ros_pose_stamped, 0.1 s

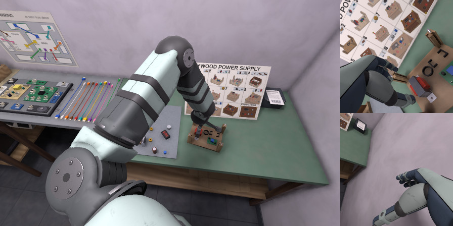R 332 -454 549, 0 0 -100, 100 0 0, 81, tips 13 -10 103, 18 89 104, 3 90 105, -11 90 102. L 536 247 109, -3 1 -100, -91 -41 3, 40, tips 13 -4 105, 14 -77 106, 5 -36 68, -9 -34 55. Base. Head 43 52. Camera 109 51 766, 45 42 -79, 69 -73 0
right_pose: {position: {x: 0.3317, y: -0.4538, z: 0.5492}, orientation: {x: -0.707, y: -0.707, z: 0.000, w: 0.001}}
right_gripper: {position: 0.0806}
right_thumb: {thumb_x: 0.0125, thumb_y: -0.0103, thumb_z: 0.1033}
right_index: {index_x: 0.0178, index_y: 0.0890, index_z: 0.1043}
right_middle: {middle_x: 0.0033, middle_y: 0.0896, middle_z: 0.1053}
right_ring: {ring_x: -0.0105, ring_y: 0.0899, ring_z: 0.1022}
left_pose: {position: {x: 0.5357, y: 0.2468, z: 0.1092}, orientation: {x: 0.839, y: -0.545, z: -0.016, w: 0.005}}
left_gripper: {position: 0.0399}
left_thumb: {thumb_x: 0.0129, thumb_y: -0.0036, thumb_z: 0.1046}
left_index: {index_x: 0.0136, index_y: -0.0765, index_z: 0.1059}
left_middle: {middle_x: 0.0051, middle_y: -0.0359, middle_z: 0.0678}
left_ring: {ring_x: -0.0086, ring_y: -0.0339, ring_z: 0.0553}
base: {forward: 0.0000, left: 0.0000, turn_left: 0.000}
head: {pan: 0.757, tilt: 0.906}

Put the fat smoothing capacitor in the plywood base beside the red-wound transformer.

left_pose: {position: {x: 0.5359, y: 0.2468, z: 0.1090}, orientation: {x: 0.838, y: -0.545, z: -0.016, w: 0.005}}
left_gripper: {position: 0.0757}
left_thumb: {thumb_x: 0.0129, thumb_y: 0.0097, thumb_z: 0.1031}
left_index: {index_x: 0.0192, index_y: -0.0883, index_z: 0.1043}
left_middle: {middle_x: 0.0046, middle_y: -0.0793, middle_z: 0.1050}
left_ring: {ring_x: -0.0086, ring_y: -0.0339, ring_z: 0.0554}
